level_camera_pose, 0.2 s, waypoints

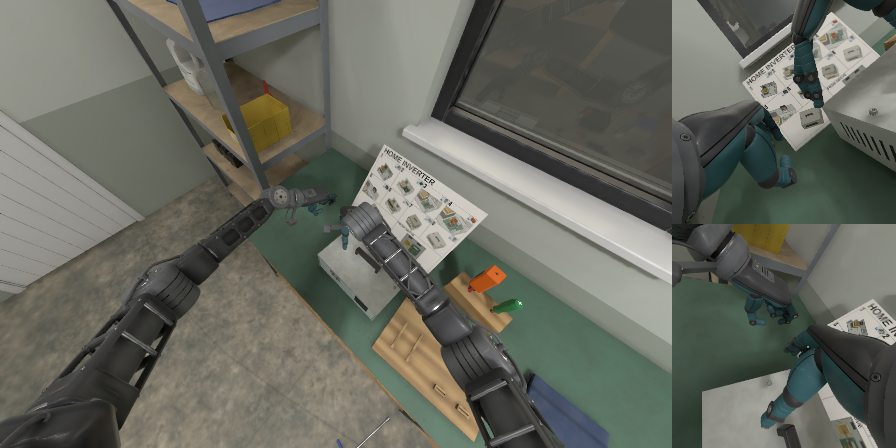R 27 651 367, -9 99 -8, -3 8 100, 96, tips 15 -12 123, 21 102 125, 4 106 125, -12 107 122. L -35 689 485, 29 94 17, -82 34 -47, 14, tips 17 -26 106, 17 -68 107, 6 -43 74, -10 -40 66. Base. Head 11 59. Camera 827, 0 86 52, 100 0 0
R507663342491599492497508600096t500500500i500500500m500500500r500500500 L491672371529594517418534453014t500500500i500500500m500500500r500500500 B500500500 E500500

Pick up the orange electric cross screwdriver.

R508662341491599492498508600096t500506500i500499499m500496500r500497500 Li499500500
